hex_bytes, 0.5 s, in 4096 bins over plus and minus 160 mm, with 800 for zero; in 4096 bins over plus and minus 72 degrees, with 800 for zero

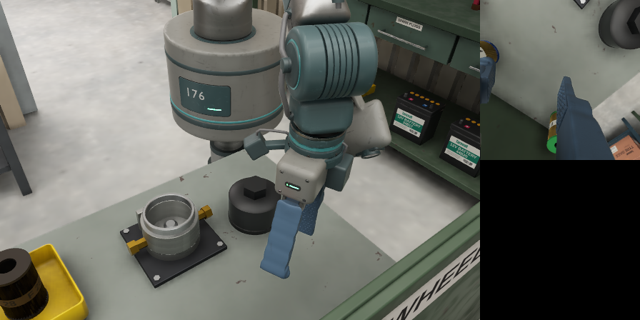R 90 429 389, 0 100 1, 49 -1 87, 80. Base. Camera 567, 1 62 78, 100 -1 0

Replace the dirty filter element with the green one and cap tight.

306AD67F58018058001D2800800800
